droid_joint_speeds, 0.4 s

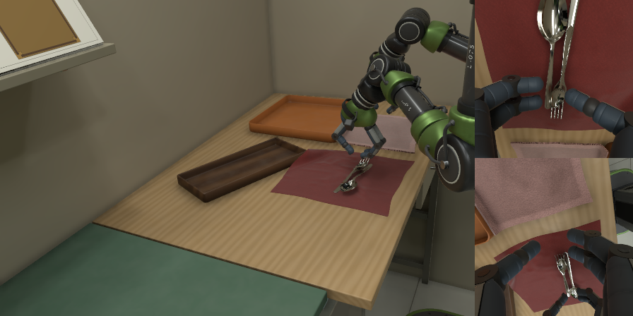R joints -5 -27 143 -12 -78 -163, 338 -223 140, 0 0 -100, -97 24 0, 32, tips 0 -25 145, 12 24 146, -12 24 146. L joints -51 -8 115 -28 -79 -136, 354 -40 65, 0 0 -100, 100 -10 0, 23, tips 0 20 130, 12 -19 130, -12 -19 131. Torso joints 656. Base. Camera 37 1024 593, 49 -76 -42, -86 -50 -10

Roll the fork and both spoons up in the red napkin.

[0.00, 0.00, 0.00, 0.00, 0.00, 0.00, 0.75, 0.000, 0.000, 0.000, 0.000, 0.000, 0.000, 0.000, 0.000, 0.000, -0.01, -0.10, 0.18, 0.00, -0.08, -0.03, 0.82, 0.000, 0.000, 0.000, 0.000, 0.000, 0.000, 0.000, 0.000, 0.000, 0.000, 0.000, 0.000, 0.000]
